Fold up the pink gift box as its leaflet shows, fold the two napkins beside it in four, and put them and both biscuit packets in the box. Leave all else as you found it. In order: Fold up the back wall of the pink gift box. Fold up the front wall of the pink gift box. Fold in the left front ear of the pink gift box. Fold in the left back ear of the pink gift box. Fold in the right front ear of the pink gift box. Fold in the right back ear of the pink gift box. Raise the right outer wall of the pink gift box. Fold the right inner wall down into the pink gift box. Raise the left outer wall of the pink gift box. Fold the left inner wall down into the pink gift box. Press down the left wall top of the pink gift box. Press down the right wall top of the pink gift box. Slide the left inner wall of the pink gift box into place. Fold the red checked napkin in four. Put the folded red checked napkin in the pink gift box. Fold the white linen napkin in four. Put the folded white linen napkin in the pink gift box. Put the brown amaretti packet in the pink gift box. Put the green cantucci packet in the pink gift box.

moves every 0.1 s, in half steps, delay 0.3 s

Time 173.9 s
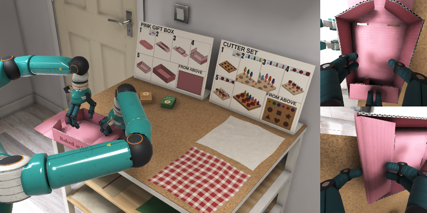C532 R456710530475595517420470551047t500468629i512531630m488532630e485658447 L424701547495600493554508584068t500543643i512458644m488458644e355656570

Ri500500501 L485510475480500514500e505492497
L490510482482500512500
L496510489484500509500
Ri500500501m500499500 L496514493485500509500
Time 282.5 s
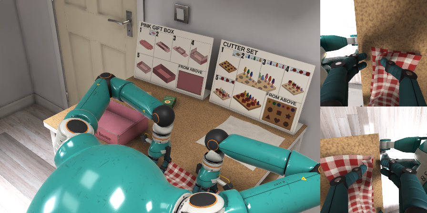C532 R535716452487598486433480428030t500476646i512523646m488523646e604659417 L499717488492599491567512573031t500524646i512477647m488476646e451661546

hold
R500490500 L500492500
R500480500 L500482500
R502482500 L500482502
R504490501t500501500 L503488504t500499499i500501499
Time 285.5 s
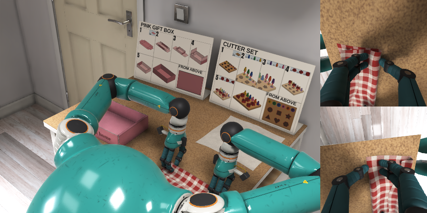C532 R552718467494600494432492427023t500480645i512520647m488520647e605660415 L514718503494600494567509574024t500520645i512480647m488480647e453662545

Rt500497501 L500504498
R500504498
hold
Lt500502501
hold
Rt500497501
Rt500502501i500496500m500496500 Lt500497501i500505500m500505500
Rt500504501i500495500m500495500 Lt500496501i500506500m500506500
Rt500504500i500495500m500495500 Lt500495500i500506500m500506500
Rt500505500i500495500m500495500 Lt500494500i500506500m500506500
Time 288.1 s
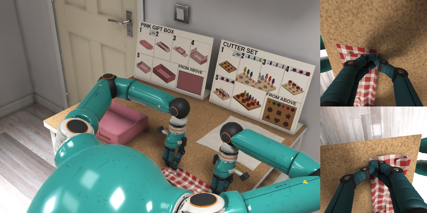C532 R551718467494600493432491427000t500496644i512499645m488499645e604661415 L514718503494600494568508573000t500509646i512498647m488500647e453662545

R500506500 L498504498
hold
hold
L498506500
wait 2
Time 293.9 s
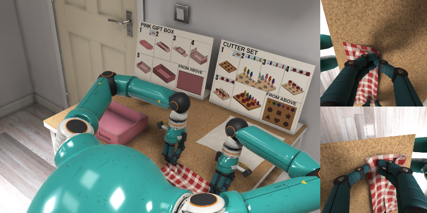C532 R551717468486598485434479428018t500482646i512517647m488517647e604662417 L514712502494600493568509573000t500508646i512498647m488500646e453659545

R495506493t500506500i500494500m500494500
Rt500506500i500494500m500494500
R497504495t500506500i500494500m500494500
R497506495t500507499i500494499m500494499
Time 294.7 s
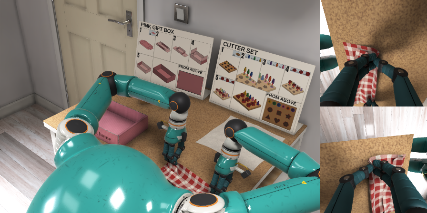C532 R550718467486598485434479428000t500491647i512506648m488505648e604663416 L513712502494600493568509573000t500508646i512498647m488500646e453659545

Rt500528483i500477487m500478488
hold
Rt500524485
hold
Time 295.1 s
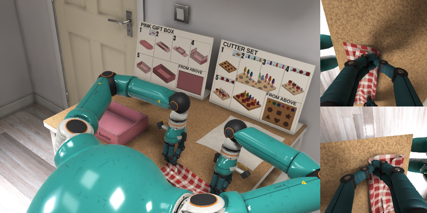C532 R550718467485598484434478428000t500495645i512504647m488503647e604663417 L513712502494600493568509573000t500508646i512498647m488500646e453659545

Rt500518488i500484491
hold
R500502498
R500494498
R502486500
R502482500
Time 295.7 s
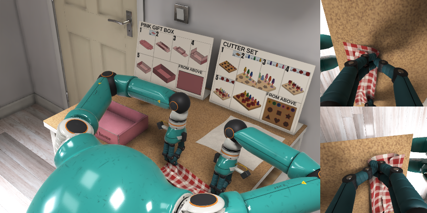C532 R550718467485598484434478428000t500501642i512499645m488499645e604663417 L513712502494600493568509573000t500508646i512498647m488500646e453659545

R500482500m500485491
R500482500
R500486500
R500492500
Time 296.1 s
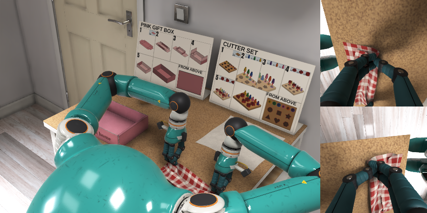C532 R550715467485598484434478428000t500502642i512497644m488497645e604662417 L514712502494600493568509573000t500508646i512498647m488500646e453659545

hold
hold
hold
R500494502 L500492502
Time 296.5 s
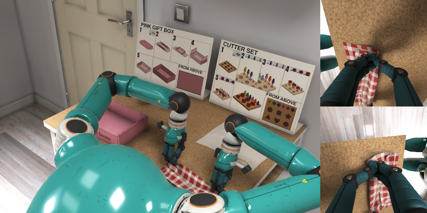C532 R550713467485598484434478428000t500502642i512497644m488497645e604660417 L514712502494600493568509573000t500508646i512498647m488500646e453659545

R502486502502500498500 L500486502
R502480502504500497500 L502480502502500500500
R503478504504500497500 L502478502502498498500
R503476504504500497500 L502476502502498498500
R505472503503500495500 L503472504
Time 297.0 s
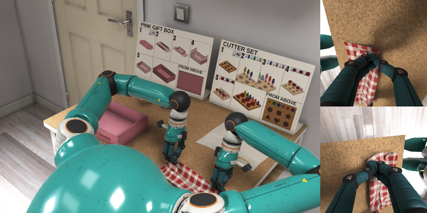C532 R550711467486598484434479428000t500502642i512497644m488497645e604659417 L514711503494600493568509573000t500508646i512498647m488500646e453658545

R505466505503500495500 L503466504502500500500
R503464505505500495500 L503464504502500498500
R505462505505500495500 L503462504504500497500
R505460505505500495500 L503460504
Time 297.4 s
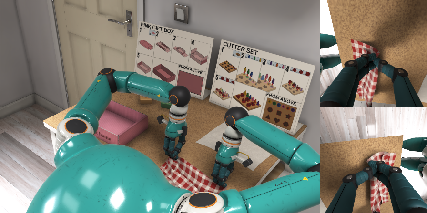C532 R551706468489599487434483427000t500502642i512496644m488497645e604656417 L514705503495600495567507574000t500508646i512498647m488500646e453655545

R505458507505500495500e498470498 L505458503502500498500
R505458505505500495500 L505458503504500497500
R505460505505500495500 L503460504
R505464505505500495500 L503464504502500500500
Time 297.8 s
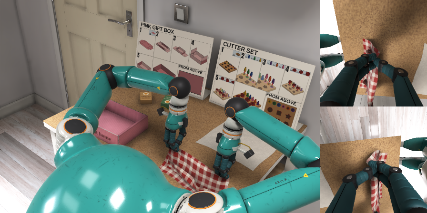C532 R552697469492599491433488427000t500502642i512496644m488497645e603652417 L515697504496600497567505574000t500508646i512498647m488500646e453651544

R505466505505500495500 L503466504502500498500
R503468505505500495500 L503468504502500498500
R503474504 L502474502
R502478502504500497500 L502478502502500500500
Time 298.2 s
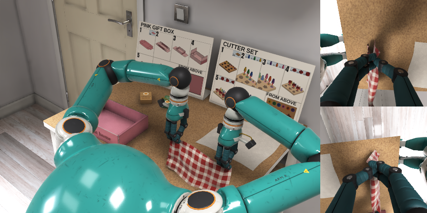C532 R553688470496600495433494426000t500502642i512496644m488497645e602646417 L515688505498600498567503574000t500508646i512498647m488500646e454646544

R502480502 L502480502502500500500e497482496
R503482504502500498500 L502482502e497478495
R500490502 L500490502e497486496
hold
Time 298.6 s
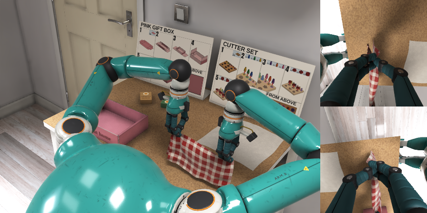C532 R554683471499600499433498426000t500502642i512496644m488497645e602643417 L516682505499600499567501574000t500508646i512498647m488500646e454643543

hold
hold
hold
hold
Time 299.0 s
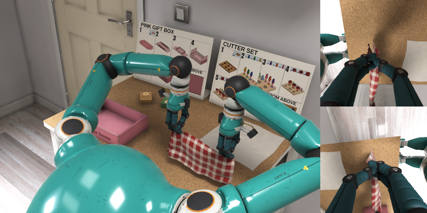C532 R554680471500600499433499426000t500502642i512496644m488497645e601642417 L516680505499600500567500574000t500508646i512498647m488500646e454640542

hold
hold
hold
hold
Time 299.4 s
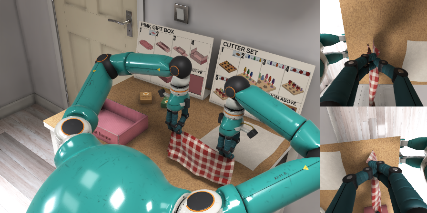C532 R554680471500600499433499426000t500502642i512496644m488497645e601642417 L516680505499600500567501574000t500508646i512498647m488500646e454640542

hold
hold
hold
hold
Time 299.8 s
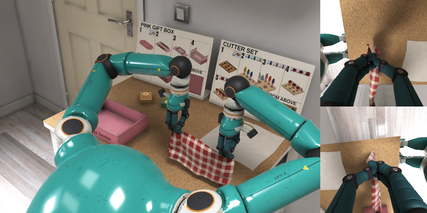C532 R554680471500600499433499426000t500502642i512496644m488497645e601643417 L516680505499600500567501574000t500508646i512498647m488500646e454640542

hold
hold
hold
hold
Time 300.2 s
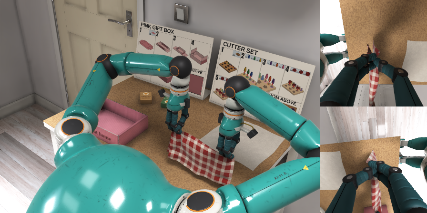C532 R554680471500600499433499426000t500502642i512496644m488497645e601643417 L516680505499600500567501574000t500508646i512498647m488500646e454640542

hold
R493500493 L492500491
R485500485e500490492 L484500483
R482500479 L482500481
R482500479 L482500481
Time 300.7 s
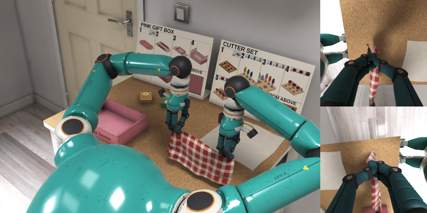C532 R554680471500600499433499426000t500502642i512496644m488497645e601643417 L516680505499600500567501574000t500508646i512498647m488500646e454640542

R482502481 L482502481
R482504481 L482504481
R482504481 L482504481
R482504481 L482504481
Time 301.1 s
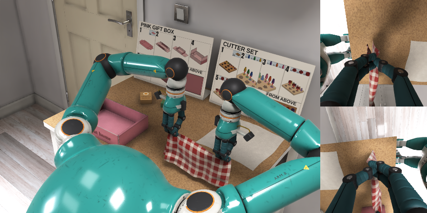C532 R551680468500600499433499426000t500502642i512496644m488497645e601641416 L513680502499600500567500574000t500508646i512498647m488500646e452639542

R482504481 L482506479
R482508481 L482508481
R484512483 L484512483
R487518484 L487518484
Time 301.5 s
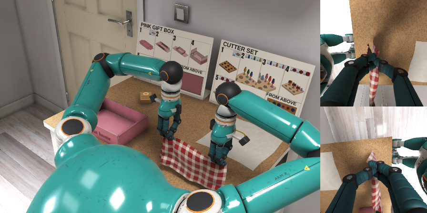C532 R547681463500600499432499426000t500502642i512496644m488497645e601641415 L509681497500600500567500574000t500508646i512498647m488500646e451639542

R490528490 L490528490
R495538497 L495536497
R508540509 L508538509
R520536518 L518536521
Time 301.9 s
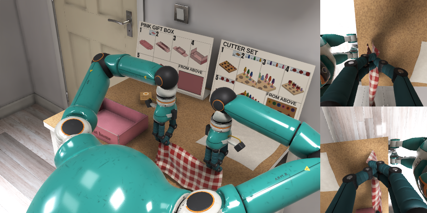C532 R543684460500600499433500426000t500502642i512496644m488497645e601641415 L505684493500600500567500574000t500508646i512498647m488500646e451640543

R525534524 L524534526
R525534526e504514497 L526534527
R524534528e505514497 L525534526
R525532526 L524534526
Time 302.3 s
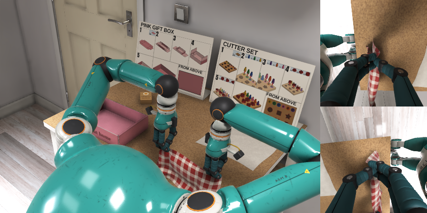C532 R545692461500600499433499426000t500502642i512496644m488497645e603646416 L507692495499600500567501574000t500508646i512498647m488500646e451644544

R523534524 L524532526
R523532524 L523530524
R523530524 L521530524
R523530522 L521530522
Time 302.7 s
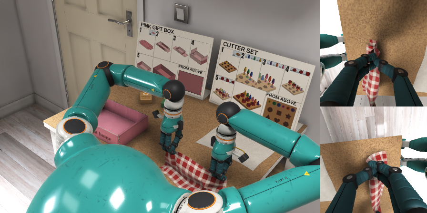C532 R550699467499600499433499426000t500502642i512495643m488497645e603650415 L512699501499600500567501574000t500508646i512498647m488500646e452649544

R521528522 L520528520
R518526521 L518526521e500508502
R518524519 L516524521
R518522517 L518522519502500498500
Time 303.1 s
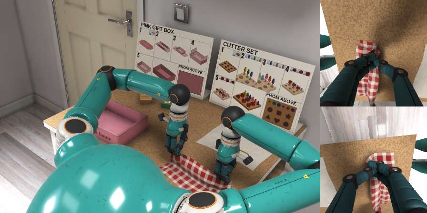C532 R555706472499600499432499426000t500502642i512495643m488497645e604654416 L517705506499600500567501574000t500508646i512498647m488500646e453653545

R515520515 L516520517
R515520515 L513520516
R515518513 L513518514
R513516514 L513516514
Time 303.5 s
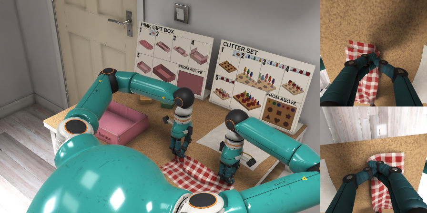C532 R559711477499600499433499426000t500502642i512495643m488497645e604658417 L521711510500600500567500574000t500508646i512498647m488500646e454656545

R511512514 L513512514
R513510512 L511510512
R513510512 L511510512
R510508510 L511508512
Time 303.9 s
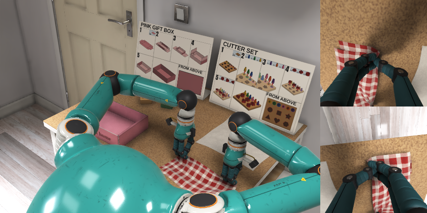C532 R562715480499600499432499426000t500502642i512495643m488497645e604660418 L524715514500600500567500574000t500508646i512498647m488500646e456658545

R507506507502500500500
hold
L500500500
R500500500
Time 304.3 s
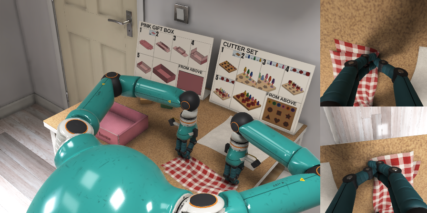C532 R564717483499600499433499426000t500502642i512495643m488497645e603662419 L526717516500600500567500574000t500508646i512498647m488500646e457660545

Rt500517489i500488493 Lt500473484i500521488m500519489
R500498500t500507494i500497497m500494495 L500498502t500482489i500512492m500510493
Rt500489501i500514502m500511500 L500496502t500500497i500494498m500492499
R502496500t500482503i500521503m500516501 L502496502t500513500i500482500m500482500
R502496500t500478505i500520503m500522503 L502496502t500517501i500480500m500478501
